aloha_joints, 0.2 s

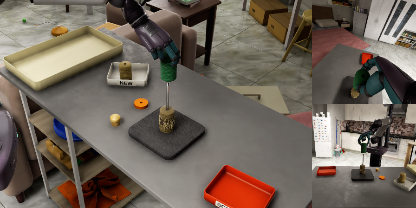R joints -62 40 -66 79 5 52 85, 645 119 317, 36 15 -92, 39 -92 0, 44, tips 16 16 124, 24 74 125, 7 75 125, -10 43 56, -22 42 51. Torso joints 657. Base. Camera 371 -842 889, 19 78 -60, 97 -24 0
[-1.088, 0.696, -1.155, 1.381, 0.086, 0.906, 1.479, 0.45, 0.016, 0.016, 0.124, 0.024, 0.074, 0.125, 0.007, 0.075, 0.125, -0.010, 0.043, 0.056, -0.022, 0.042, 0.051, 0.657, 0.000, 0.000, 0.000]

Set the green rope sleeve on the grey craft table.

[-1.056, 0.649, -1.192, 1.376, 0.065, 0.949, 1.457, 0.30, 0.018, 0.044, 0.117, 0.022, 0.060, 0.122, 0.006, 0.060, 0.121, -0.010, 0.044, 0.056, -0.021, 0.042, 0.051, 0.657, 0.000, 0.000, 0.000]
